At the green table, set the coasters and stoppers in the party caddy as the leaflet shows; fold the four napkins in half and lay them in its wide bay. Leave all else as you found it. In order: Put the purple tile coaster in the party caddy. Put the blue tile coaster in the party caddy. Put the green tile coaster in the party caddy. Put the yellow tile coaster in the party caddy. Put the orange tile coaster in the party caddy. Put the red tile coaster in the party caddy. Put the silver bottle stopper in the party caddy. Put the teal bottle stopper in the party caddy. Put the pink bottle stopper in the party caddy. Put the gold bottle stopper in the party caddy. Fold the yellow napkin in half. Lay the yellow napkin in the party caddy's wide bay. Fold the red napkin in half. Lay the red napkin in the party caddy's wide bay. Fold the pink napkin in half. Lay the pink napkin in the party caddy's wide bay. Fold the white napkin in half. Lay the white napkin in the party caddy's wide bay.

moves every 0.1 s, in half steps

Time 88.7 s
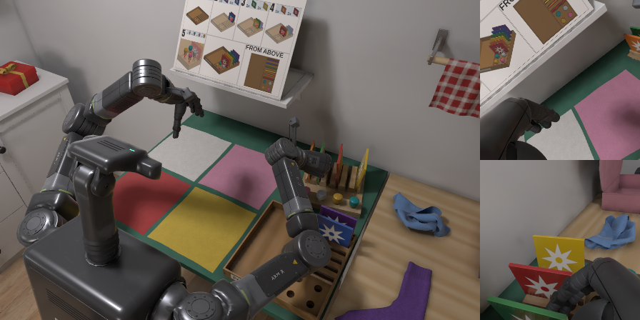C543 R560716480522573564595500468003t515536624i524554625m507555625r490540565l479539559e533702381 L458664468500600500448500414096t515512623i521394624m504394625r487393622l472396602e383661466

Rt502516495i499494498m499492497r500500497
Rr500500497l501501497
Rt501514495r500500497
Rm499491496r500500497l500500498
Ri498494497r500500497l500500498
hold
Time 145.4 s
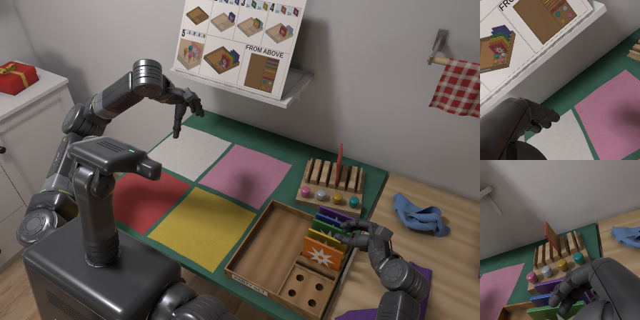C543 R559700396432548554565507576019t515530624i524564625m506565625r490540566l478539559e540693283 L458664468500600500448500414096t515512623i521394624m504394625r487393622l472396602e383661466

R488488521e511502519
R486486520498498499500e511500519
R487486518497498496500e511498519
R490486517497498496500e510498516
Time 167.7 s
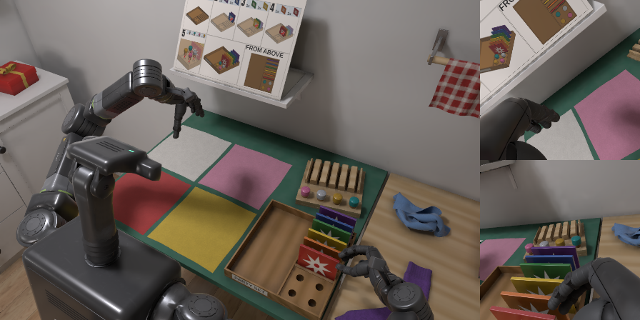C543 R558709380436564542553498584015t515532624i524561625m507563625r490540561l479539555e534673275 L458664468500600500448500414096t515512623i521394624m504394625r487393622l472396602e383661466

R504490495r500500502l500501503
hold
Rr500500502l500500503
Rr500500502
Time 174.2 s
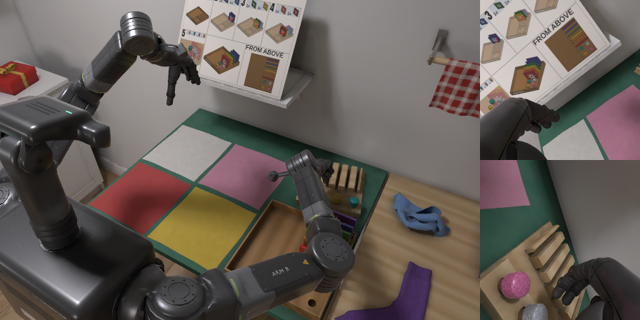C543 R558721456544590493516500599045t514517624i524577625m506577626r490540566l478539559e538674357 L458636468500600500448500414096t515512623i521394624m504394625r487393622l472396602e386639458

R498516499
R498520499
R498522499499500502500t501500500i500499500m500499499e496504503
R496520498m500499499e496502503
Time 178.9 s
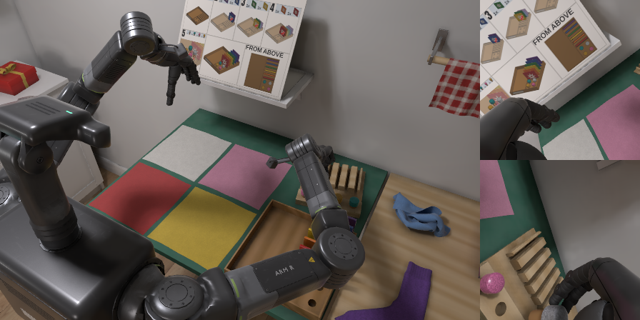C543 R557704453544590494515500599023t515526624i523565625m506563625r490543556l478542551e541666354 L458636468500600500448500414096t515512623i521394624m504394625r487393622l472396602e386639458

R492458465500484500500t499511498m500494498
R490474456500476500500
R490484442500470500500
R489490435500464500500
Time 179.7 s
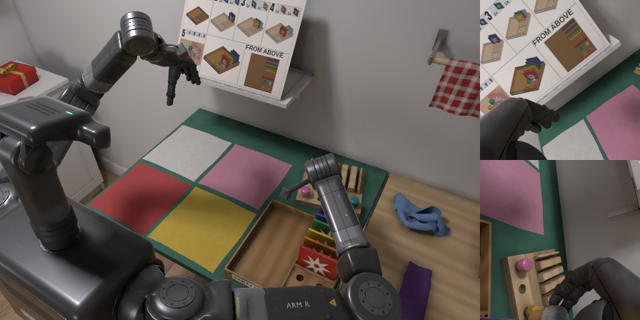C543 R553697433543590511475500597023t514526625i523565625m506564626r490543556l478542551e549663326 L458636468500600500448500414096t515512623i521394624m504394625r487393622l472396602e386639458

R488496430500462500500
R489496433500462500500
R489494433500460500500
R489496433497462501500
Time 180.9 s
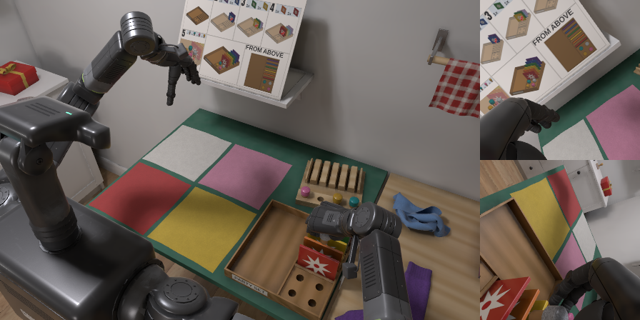C543 R546696391520590540410500544023t514526625i523565625m506564626r490543556l478542551e543656289 L458636468500600500448500414096t515512623i521394624m504394625r487393622l472396602e386639458

R490496436500462500500
R490500440499466502500
R493508450499470502500
R495520463498476499500
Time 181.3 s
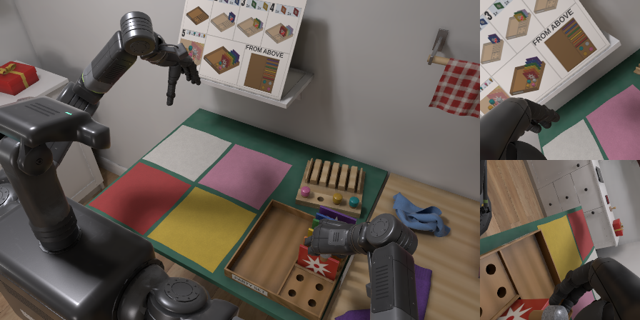C543 R545696380510589543403500523023t514526624i523565625m506564626r490543556l478542551e541653284 L458636468500600500448500414096t515512623i521394624m504394625r487393622l472396602e386639458

R497532474498484499500
R498542486498490499500
R499550497
R500554504
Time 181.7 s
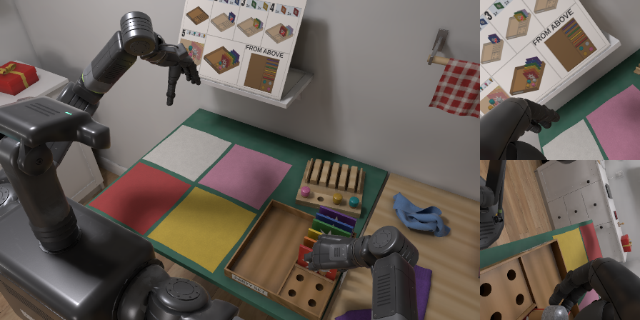C543 R544705375506590544401500512023t514526624i523565625m506564626r490543556l478542551e541653283 L458636468500600500448500414096t515512623i521394624m504394625r487393622l472396602e386639458

R500554504
R500548504
R500542504
R501532503
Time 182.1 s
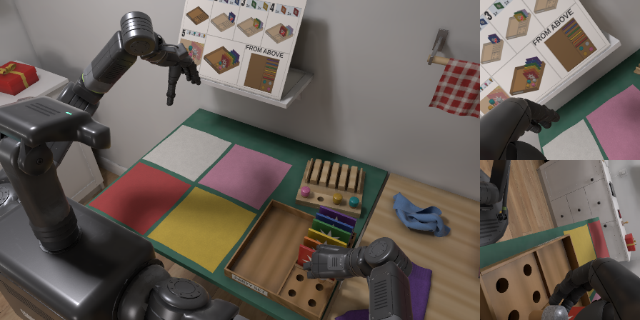C543 R545716376506590544401500513023t514526624i523565625m506564626r490543556l478542551e542656286 L458636468500600500448500414096t515512623i521394624m504394625r487393622l472396602e386639458

R499528502
R499522502
R499518502
R499512502
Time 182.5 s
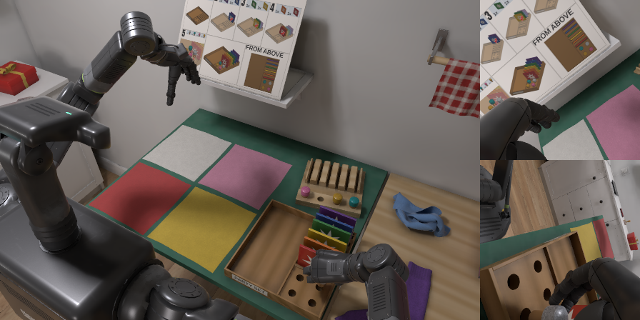C543 R545721377506590544401500513023t514526624i523565625m506564626r490543556l478542551e542657287 L458636468500600500448500414096t515512623i521394624m504394625r487393622l472396602e386639458

R499506502
R497502501
hold
hold
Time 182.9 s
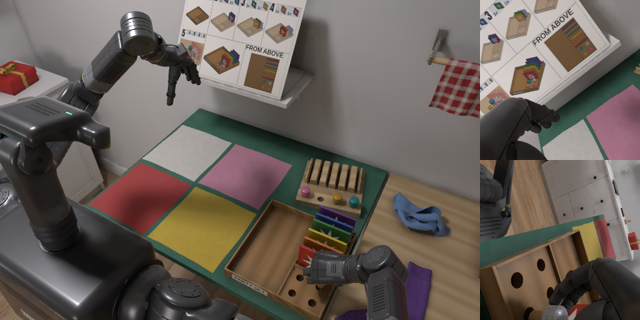C543 R545723377506590544401500513023t514526624i523565625m506564626r490543556l478542551e543658287 L458636468500600500448500414096t515512623i521394624m504394625r487393622l472396602e386639458

hold
R498496499499504502500t502511497
R498498499499510502500
R497498501497518505500
R496498500495526506500
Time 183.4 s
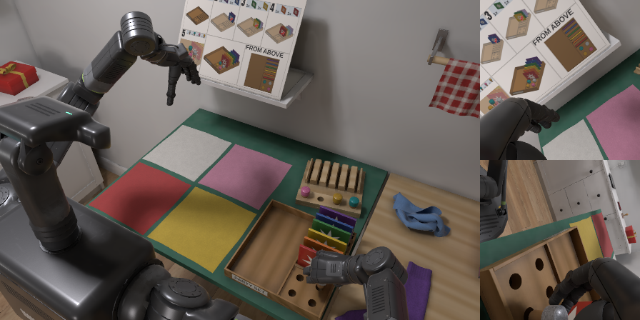C543 R545723377507590542402498519023t515526624i523565625m506564626r490543556l478542551e542657286 L458636468500600500448500414096t515512623i521394624m504394625r487393622l472396602e386639458

R497498501495530506500
R497498501495528506500
R497496501494528508500
R497496501494532508500
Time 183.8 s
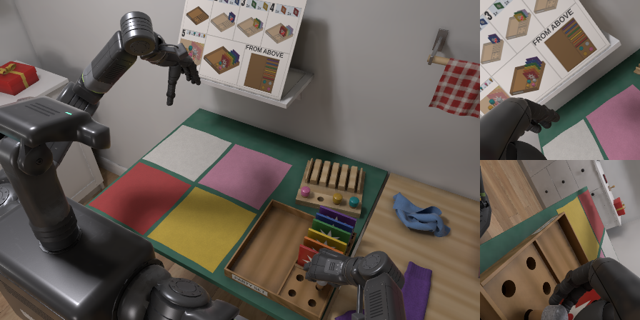C543 R546723377510593536408494539023t515526624i523565625m506564626r490543556l478542551e541656284 L458636468500600500448500414096t515512623i521394624m504394625r487393622l472396602e386639458

R496498503494532508500
R496498503494532508500
R497498501495530506500
R497498501495532506500
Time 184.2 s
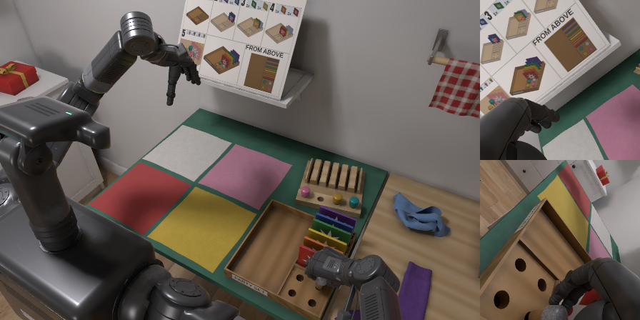C543 R545723378512595530418492557023t515526624i523565625m506564626r490543556l478542551e540654282 L458636468500600500448500414096t515512623i521394624m504394625r487393622l472396602e386639458

R496498503494532508500
R497498501494532508500
R497496501497530507500
R497498501497528507500t500510498
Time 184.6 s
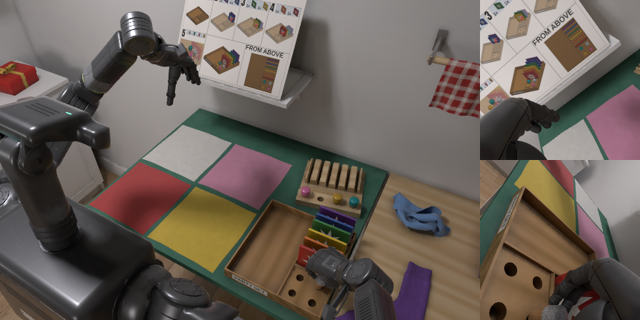C543 R545723378513596523436490576023t515526624i523565625m506564626r490543556l478542551e539652280 L458636468500600500448500414096t515512623i521394624m504394625r487393622l472396602e386639458

R496498503494528508500
R499498502494530508500
R499496502494532508500
R497498501494532508500
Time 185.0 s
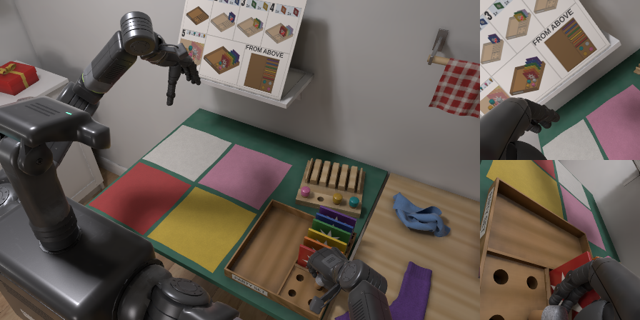C543 R545724378511598517454490588023t515526624i523565625m506564626r490543556l478542551e539651279 L458636468500600500448500414096t515512623i521394624m504394625r487393622l472396602e386639458

R496498503494532508500
R498498504495532506500
R499498502495530506500
R499498502495530506500
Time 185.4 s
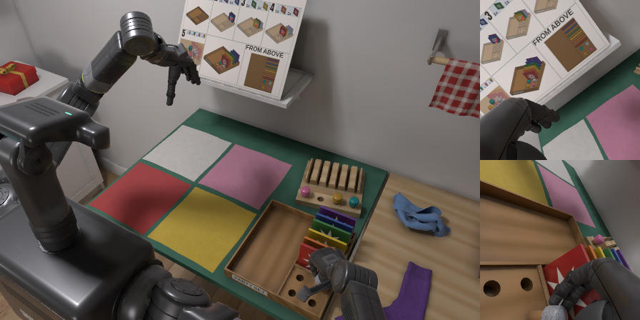C543 R545724378509599511475492597023t515526624i523565625m506563626r490543556l478542551e538650279 L458636468500600500448500414096t515512623i521394624m504394625r487393622l472396602e386639458

R503498504494532508500t500510498m500495498
R504498506494532508500t500511498
R508498506491534509500m499495498
R510500507491534509500t500512497
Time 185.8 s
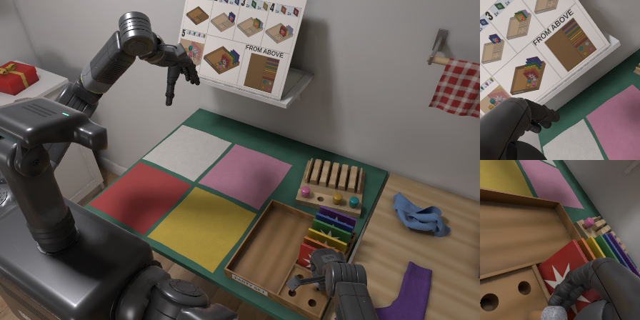C543 R544724377505600505496495600023t515525625i523564625m508562626r490543556l478542551e538650279 L457636467500600500448500414096t515512623i521394624m504394625r487393622l472396602e386639458

R509502509492532507500
R507502508494526508500
R506502507495518506500
R507504508
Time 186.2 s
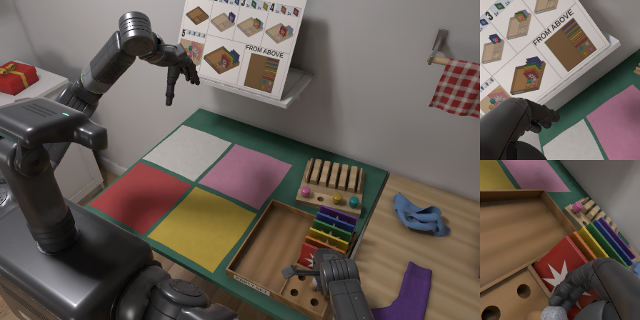C543 R544724377501600502513497599023t515524624i523564625m507562626r490543556l478542551e539650279 L457636467500600500448500414096t515512623i521394624m504394625r487393622l472396602e386639458

R506506507495506502500
R506508507
R506508507
R504508506
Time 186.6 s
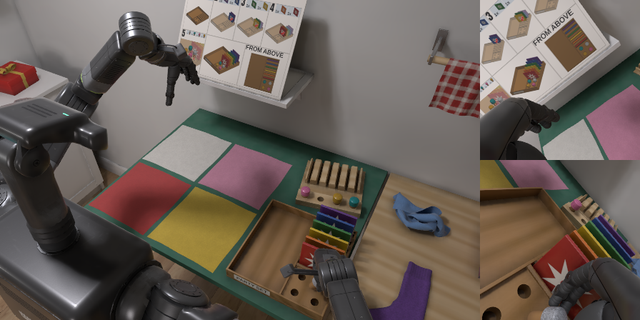C543 R544724378501600502515498599023t515524624i523563625m507561626r490543556l478542551e539651279 L457636467500600500448500414096t515512623i521394624m504394625r487393622l472396602e386639458

R504508506
R504508506
hold
R504508506
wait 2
R504506506t502513497i500499499
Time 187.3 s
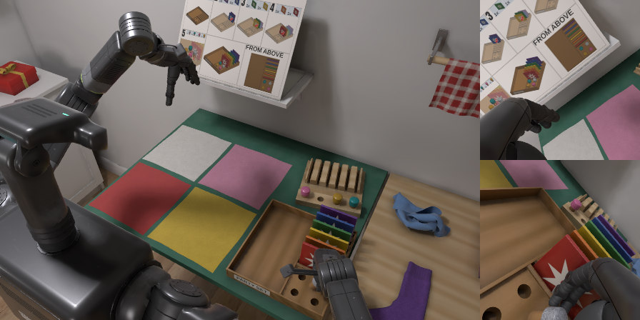C543 R544724378501600502515498599023t515524624i523563625m507561626r490543556l478542551e539651280 L457636467500600500448500414096t515512623i521394624m504394625r487393622l472396602e386639458

R502504505
R501500503
R501496503497500501500
R500490500497496501500
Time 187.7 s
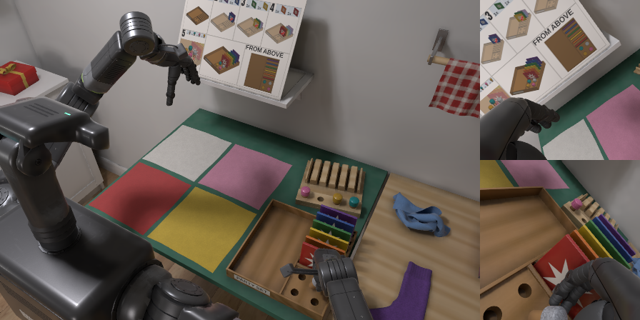C543 R544724377501600501514499599023t516525624i524564625m507562626r490543556l478542551e539651279 L458636468500600500448500414096t515512623i521394624m504394625r487393622l472396602e386639458

R498486499498492499500
R498484499500486496500
R496488498501478494500t499512497i500496499
R496492498501472494500
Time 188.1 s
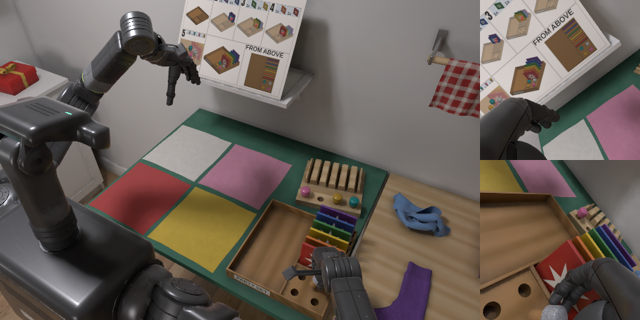C543 R544722377504600502502498600023t515526624i524565625m506563626r490543556l478542551e538649279 L458636468500600500448500414096t515512623i521394624m504394625r487393622l472396602e386639458

R496496498502466492500
R498496499502464492500t500511498m500493497
R499496497502466490500
R498496499502466490500
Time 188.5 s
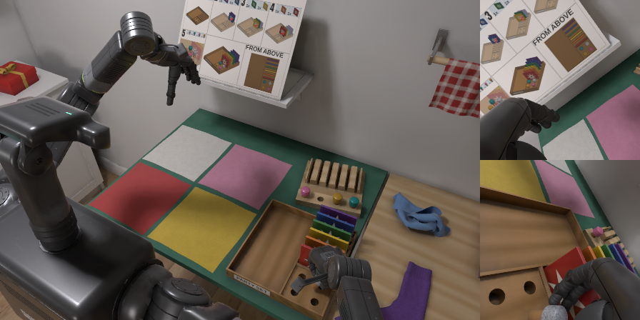C543 R544722377510599505478497598023t515526624i524565625m507563626r490543556l478542551e538649279 L458636468500600500448500414096t515512623i521394624m504394625r487393622l472396602e386639458

R498498499501464489500
R498496499501464489500
R499496497502464490500
R498496499504464491500
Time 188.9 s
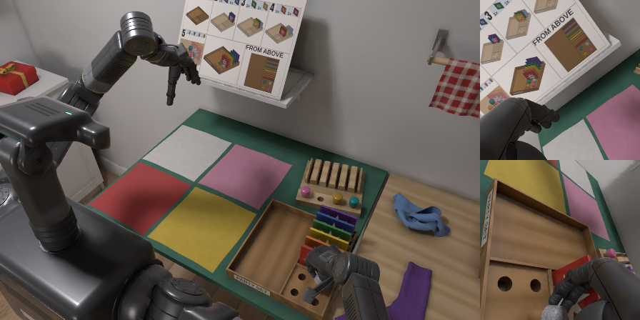C543 R544721377515598509454498589023t515526624i524565625m507563625r490543556l478542551e539650279 L458636468500600500448500414096t515512623i521394624m504394625r487393622l472396602e386639458

R498498499504464491500
R498498499504462491500
R500498500504462491500
R502498501508464493500
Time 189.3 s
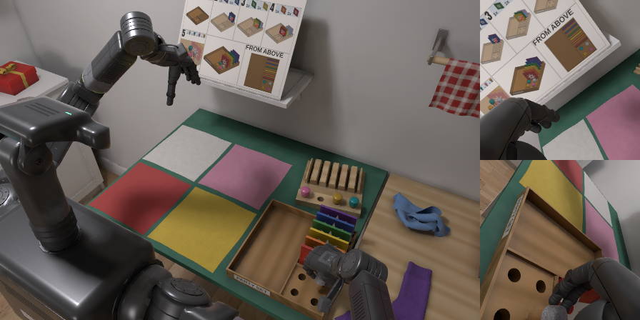C543 R545721377517597517432499573023t515526624i524565625m507563625r490543556l478542551e540652281 L458636468500600500448500414096t515512623i521394624m504394625r487393622l472396602e386639458

R502498501509466495500
R500500500509466495500
R502500501509464495500
R502500501509464495500
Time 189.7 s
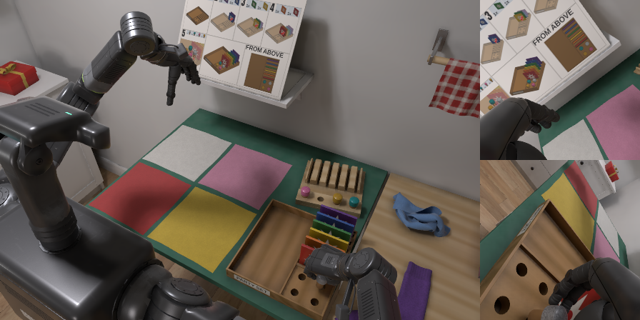C543 R545722378515595528416497554023t515526624i524565625m507563625r490543556l478542551e541654283 L458636468500600500448500414096t515512623i521394624m504394625r487393622l472396602e386639458

R502500501509466495500
R502500501509464495500
R502500501509464495500
R502500501507466494500t502512497i499497500m499493497
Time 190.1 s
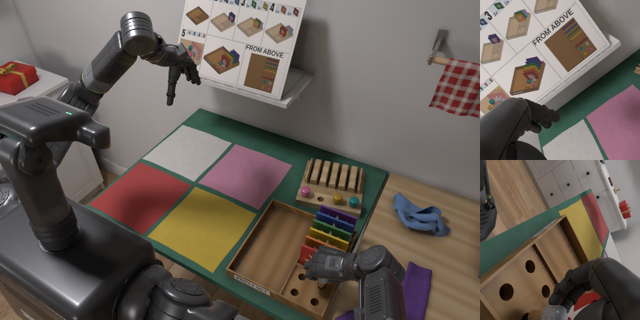C543 R546722378509593537405498531023t515526624i524565625m507563625r490543556l478542551e542657286 L458636468500600500448500414096t515512623i521394624m504394625r487393622l472396602e386639458

R502502501507470494500
R502504501506476496500
R499506502505482498500
R499508502503490499500
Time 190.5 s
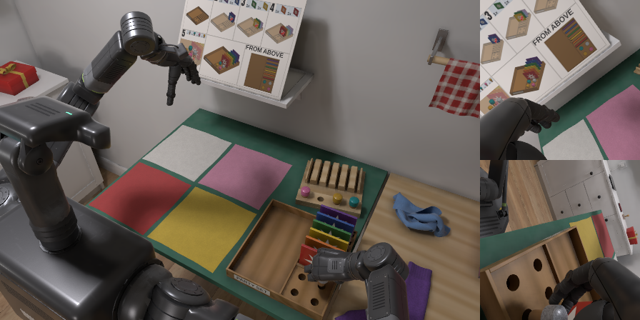C543 R546723379505591542401499515023t516526624i524565625m506563625r490543556l478542551e543660289 L458636468500600500448500414096t515512623i521394624m504394625r487393622l472396602e386639458

R499508502501494498500t500511497
hold
R498502499
hold
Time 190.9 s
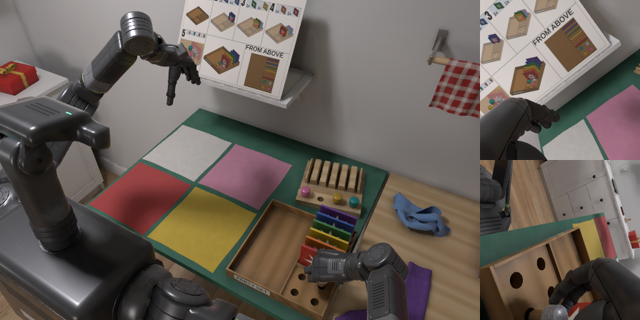C543 R547725379505591542401499513023t516526624i524565625m506563625r490543556l478542551e543662290 L458636468500600500448500414096t515512623i521394624m504394625r487393622l472396602e386639458

hold
hold
R499500497t499510498i500495499
hold
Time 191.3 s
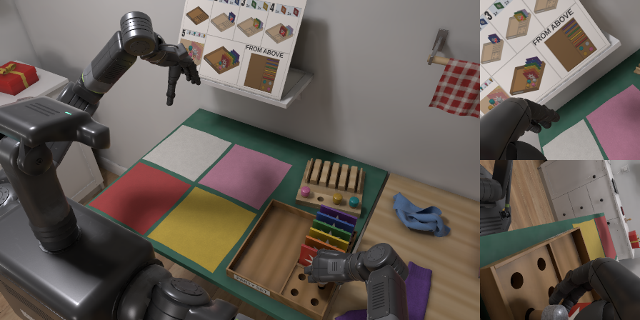C543 R547725379505591542401499513023t515526624i524565625m506563625r490543556l478542551e543661290 L458636468500600500448500414096t515512623i521394624m504394625r487393622l472396602e386639458

R498502495
R498504495
R499506497
R498506499
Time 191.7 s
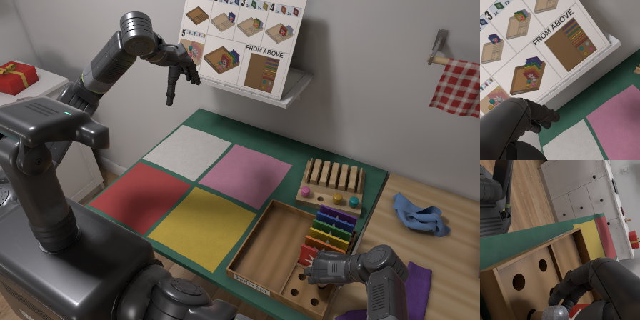C543 R546725378505590542401499513023t514526624i524564625m506563625r490543556l478542551e543661289 L458636468500600500448500414096t515512623i521394624m504394625r487393622l472396602e386639458

R500508500t502511498i499497499m500494498
R500508500
R500510500
hold
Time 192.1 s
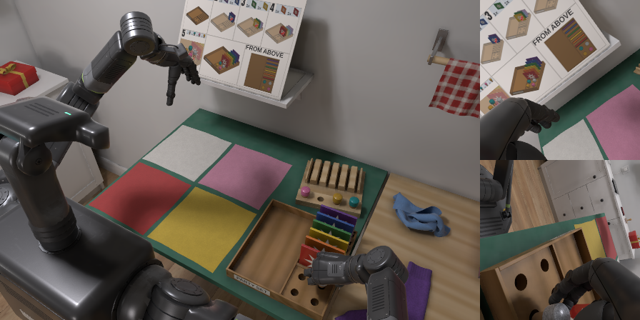C543 R546726378505591542401499513023t514527624i524565625m506563625r490543556l478542551e543661289 L458636468500600500448500414096t515512623i521394624m504394625r487393622l472396602e386639458

hold
R499506502
hold
hold
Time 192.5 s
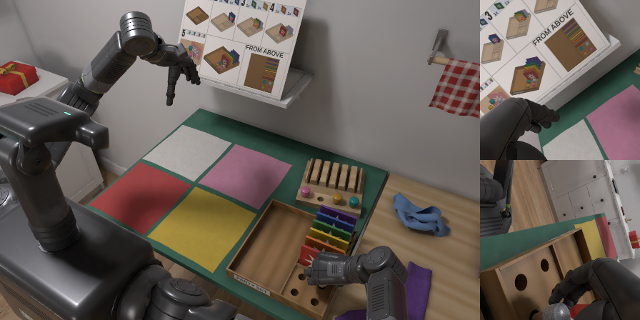C543 R546726378505591542401499513023t514527624i524565625m506563625r490543556l478542551e543661289 L458636468500600500448500414096t515512623i521394624m504394625r487393622l472396602e386639458

R500504500
hold
R500500500
R498498499
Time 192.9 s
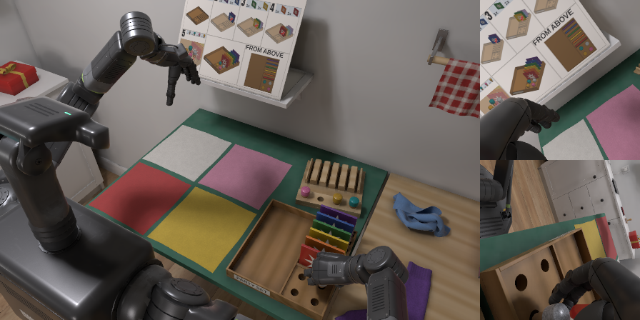C543 R546726378505591542401499513023t514526624i524565625m506563625r490543556l478542551e543661289 L458636468500600500448500414096t515512623i521394624m504394625r487393622l472396602e386639458

R499498497
R497498496
R497498496
hold
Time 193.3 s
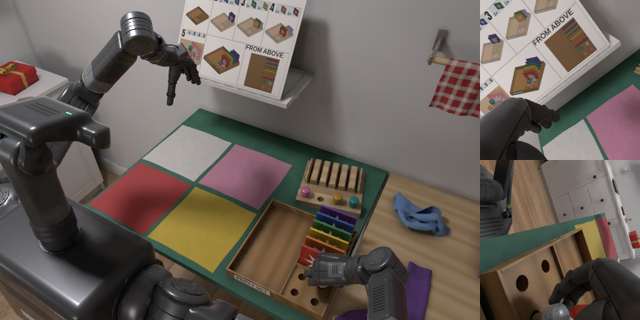C543 R546726377505591542401499513023t515526624i524565625m506563625r490543556l478542551e543661289 L458636468500600500448500414096t515512623i521394624m504394625r487393622l472396602e386639458

hold
R496496498
R497494496
R497494496
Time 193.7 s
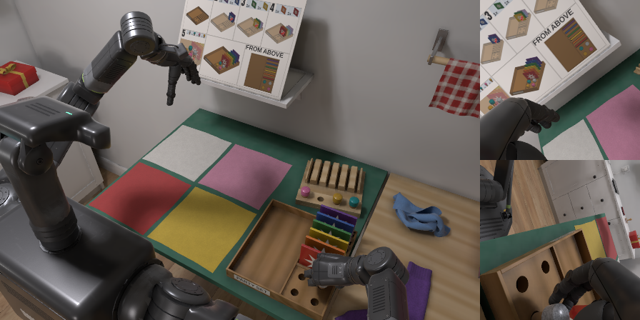C543 R546725377505591542401499513023t515526624i524565625m506563625r490543556l478542551e543660288 L458636468500600500448500414096t515512623i521394624m504394625r487393622l472396602e386639458

R497494496
R495496496
R495498496
R497500496
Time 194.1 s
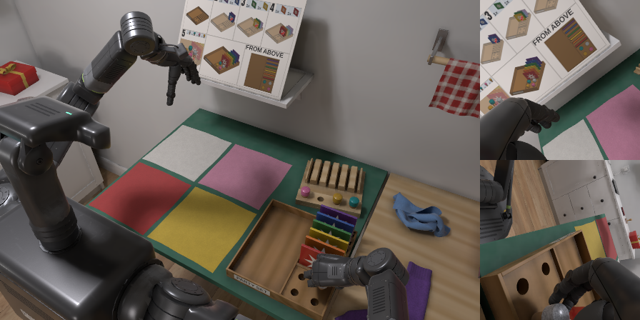C543 R546725376505591542401499513023t515526624i524565625m506563625r490543556l478542551e543660288 L458636468500600500448500414096t515512623i521394624m504394625r487393622l472396602e386639458

hold
R498502499
R498502499
R498504499
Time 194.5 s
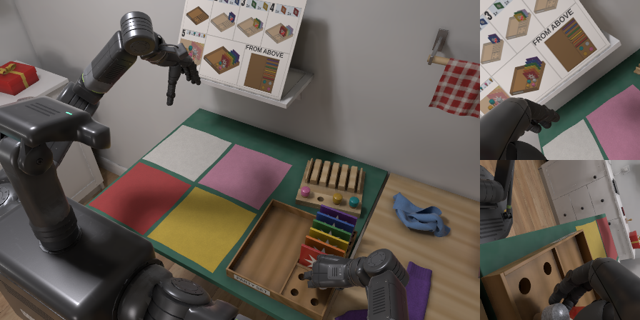C543 R546726376505591542401499513023t515526624i524565625m506563625r490543556l478542551e543660288 L458636468500600500448500414096t515512623i521394624m504394625r487393622l472396602e386639458

R498502499
R497502501
Ri499495498m500495498
hold
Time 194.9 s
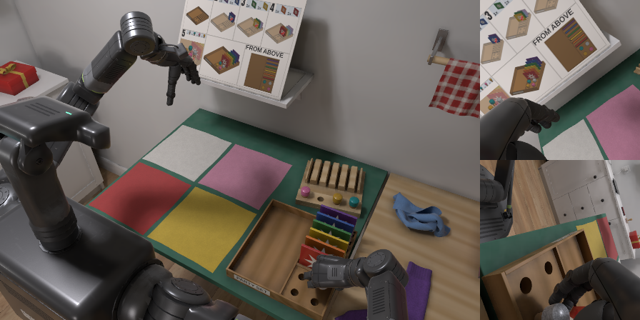C543 R546727376505591542401499513023t515526624i524565625m506563625r490543556l478542551e543660288 L458636468500600500448500414096t515512623i521394624m504394625r487393622l472396602e386639458

hold
R498500499
R498502499
R497504501
R497506501
